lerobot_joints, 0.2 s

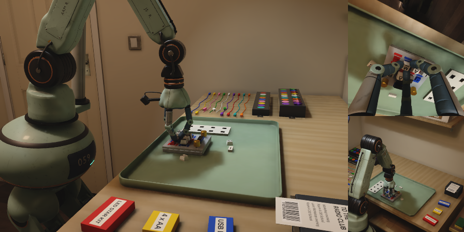R joints -9 17 126 -3 29 -72, 359 58 47, 0 0 -100, 11 99 0, 15, tips 0 -14 146, 15 10 147, -12 8 147. Torso joints 258. Base. Camera 644 -768 352, -32 91 -27, 95 32 -4
{"j1.pos": -8.8, "j2.pos": 16.7, "j3.pos": 126.0, "j4.pos": -3.1, "j5.pos": 28.6, "j6.pos": -72.2, "grip.pos": 11, "thumb_x.pos": 0.0, "thumb_y.pos": -14.2, "thumb_z.pos": 146.0, "index_x.pos": 15.0, "index_y.pos": 9.6, "index_z.pos": 147.0, "middle_x.pos": -12.1, "middle_y.pos": 8.4, "middle_z.pos": 146.6, "t1.pos": 257.7, "forward.pos": 0.0, "left.pos": 0.0, "turn_left.pos": 0.0}

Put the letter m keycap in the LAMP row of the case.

{"j1.pos": -8.8, "j2.pos": 16.8, "j3.pos": 126.0, "j4.pos": -3.1, "j5.pos": 28.5, "j6.pos": -72.2, "grip.pos": 12, "thumb_x.pos": 0.0, "thumb_y.pos": -16.3, "thumb_z.pos": 146.0, "index_x.pos": 16.6, "index_y.pos": 10.1, "index_z.pos": 147.0, "middle_x.pos": -14.1, "middle_y.pos": 8.9, "middle_z.pos": 146.6, "t1.pos": 257.7, "forward.pos": -0.1, "left.pos": 0.2, "turn_left.pos": 0.0}
